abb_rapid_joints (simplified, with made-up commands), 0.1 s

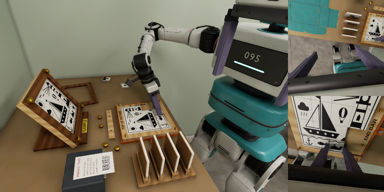R joints 83 73 -98 123 101 -82 65, 285 -267 894, -29 18 -94, -30 -95 -9, 47. L joints 143 28 -104 96 137 -98 66, 358 105 1237, 0 0 -100, 0 -100 0, 128. Torso joints 388. Base. Camera 708 260 1391, -46 -71 -53, -85 52 5
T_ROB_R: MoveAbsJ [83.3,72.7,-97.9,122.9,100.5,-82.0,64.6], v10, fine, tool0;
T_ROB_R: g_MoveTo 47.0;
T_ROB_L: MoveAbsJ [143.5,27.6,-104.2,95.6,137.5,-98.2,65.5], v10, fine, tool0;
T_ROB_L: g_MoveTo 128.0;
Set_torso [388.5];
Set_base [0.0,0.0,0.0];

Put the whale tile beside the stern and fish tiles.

T_ROB_R: MoveAbsJ [83.3,75.0,-97.8,127.8,95.2,-79.7,67.5], v200, fine, tool0;
T_ROB_R: g_MoveTo 40.8;
T_ROB_L: MoveAbsJ [143.4,27.5,-104.2,95.5,137.5,-98.2,65.5], v10, fine, tool0;
